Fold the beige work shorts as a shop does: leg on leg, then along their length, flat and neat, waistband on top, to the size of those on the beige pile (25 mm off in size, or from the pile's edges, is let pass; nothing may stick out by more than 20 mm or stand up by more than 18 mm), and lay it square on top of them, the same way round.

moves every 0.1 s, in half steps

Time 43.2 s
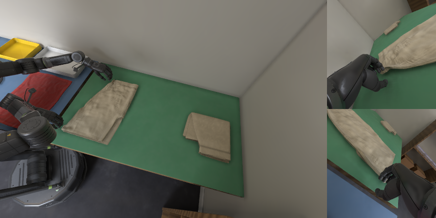C558 R365717349510599499599490486029t515525624i521568626m504569625r488569622l473571610e393652306 L418716441537593493409538518028t515475624i521432625m504431625r488431622l472429609e305689429

R503486495500498500500 L497490496502500501500
R506474492501494503500t500499500i500501500r500501500 L496484495i500499500m500499500r500499500l500499500
R507464490500492504500 L493476496501498503500
R508460488500490504500m500501500l500501500 L491474495500498504500t500501500
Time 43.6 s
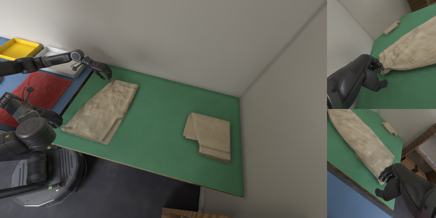C558 R366712348508600499599492490030t515524624i521569626m504569625r488570622l473571610e395649303 L417713440536593493408536517029t515475624i521431625m504431625r487430622l472428609e304688429

R514458487500488504500 L489470495502498505500
R519456485500486504500t500499500i500501500m500501500r500501500l500501500e518452464 L490470493502498505500
R521458481501486503500e514436464 L489466490502498505500
R524460479501484503500i500501500m500501500l500501500e513428457 L487464491502496505500t500501500i500499500m500499500r500499500l500499500
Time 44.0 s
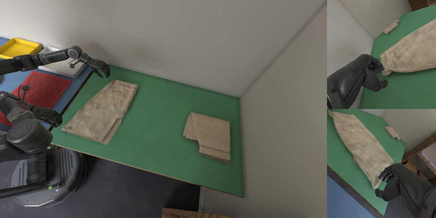C558 R370704345506600500600494500032t515523624i521570626m504570625r488571622l472572610e398640296 L415707439532595495407533517030t515476624i521431625m504430625r487430622l472428609e303685431

R528460476501482503500e510424449 L485462490502496505500
R532460474499482502500t500499500i500501500m500501500r500501500l500502500e510426440 L484464487501496507500t500501500i500499500m500499500r500499500l500499500
R538458470499480502500m500501500e513442426 L483460485501496507500t500501500i500499500m500499500r500499500
R541458467501480503500t500498500i500502500m500501500r500501500e514458415 L482460482500496509500t500502500i500499500m500499500r500499500l500498500
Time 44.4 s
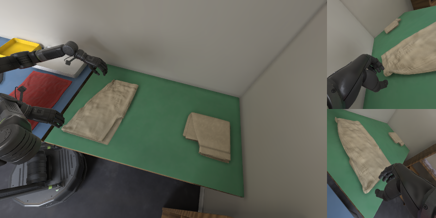C558 R377696340504600500599496514034t515523624i521571626m504571625r488572622l472574610e401625284 L411700437528596497405528514032t515477624i521429625m504429625r487429622l472427609e301681433

R545458465501478503500i500501500m500501500r500501500e517474405 L481464479502498510500i500499500m500499500r500499500
R548458464499478502500i500501500m500502500r500501500l500501500e511478400 L481462479502498510500i500498500m500499500r500499500
R551460461499478502500m500501500r500501500 L479460476502496510500i500499500m500499500r500499500
R555460459499478502500t500498500i500501500m500501500r500501500l500502500 L478460473500496509500t500501500i500498500m500498500r500498500l500499500
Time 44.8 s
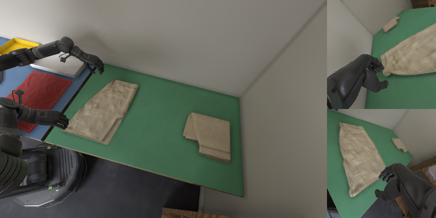C558 R386689334502600500596498527036t515522624i521572626m504573625r488573622l472575610e403620263 L408694434522598498403522512035t515478624i521428625m504428625r487428622l472425609e301677435

R559464456499478502500r500501500 L477462470500496509500i500499500
R562466453500478500500i500502500m500501500r500501500 L477466470502496510500t500502500i500499500l500498500
R564470454502478501500m500501500r500501500 L477466470502496510500m500499500r500499500
R567474453500478500500m500502500r500501500l500501500 L476468468501496512500i500499500m500499500r500499500
